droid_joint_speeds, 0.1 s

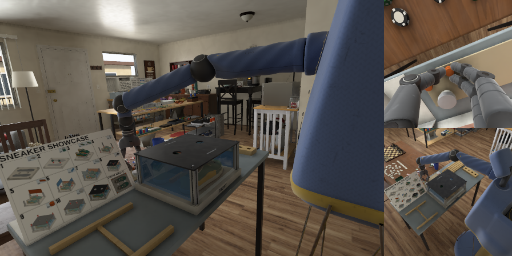R joints 91 -5 -128 40 -66 27 -108, 999 25 28, -1 -3 -100, -37 -93 3, 8, tips 0 -16 175, 15 15 177, -15 14 178. Torso joints 735. Base. Camera 54 610 476, 64 -74 -23, -76 -65 -4

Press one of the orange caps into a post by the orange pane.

[0.08, 0.05, 0.04, 0.10, -0.04, -0.01, 0.02, 1.00, 0.000, 0.000, 0.000, 0.000, 0.000, 0.000, 0.000, 0.000, 0.000, 0.002, 0.000, 0.000, 0.00]
